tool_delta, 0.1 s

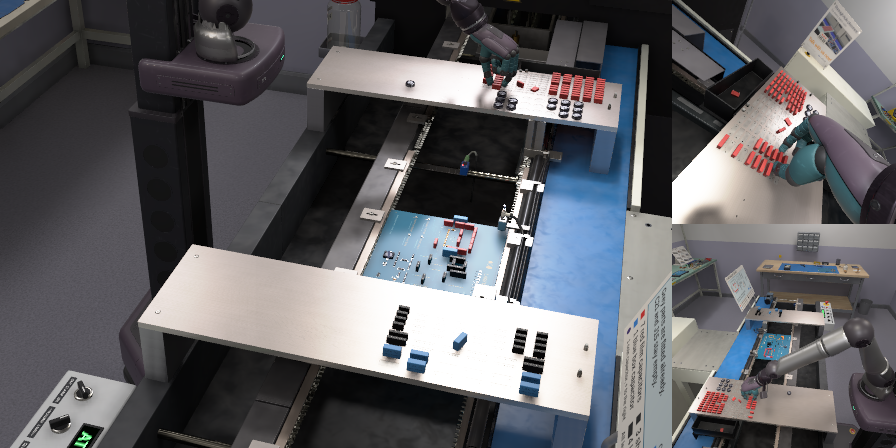R 368 935 1924, 3 100 -1, 97 -3 -26, 6, tips 15 32 125, 15 62 126, 6 43 74, -10 40 66, -21 39 59. Base. Camera 1196, 1 57 82, 100 -1 0

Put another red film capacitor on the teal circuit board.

R500500500500500500494t501506498i501494498m500500497r500500497l500500497 B500500500
